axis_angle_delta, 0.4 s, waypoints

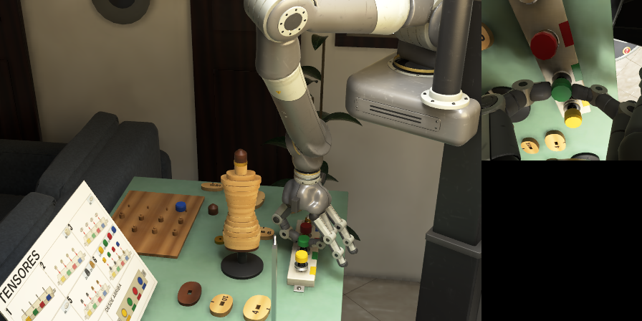R 235 174 56, 1 0 -100, -99 -14 -1, 24, tips 0 -25 157, 30 113 166, 0 22 159, -30 113 166. Base. Camera -520 1336 981, 56 -69 -45, -78 -63 -1

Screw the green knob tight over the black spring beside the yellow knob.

position: 0.0 0.0 0.1; rotation: 0.00 0.01 -1.00 38.8; gripper: 0.9; thumb: 0.0 0.6 -0.2; index: 0.0 -1.2 0.7; middle: 0.0 -0.8 -0.3; ring: 0.0 -1.2 0.8
base: 0.0 0.0 0.0
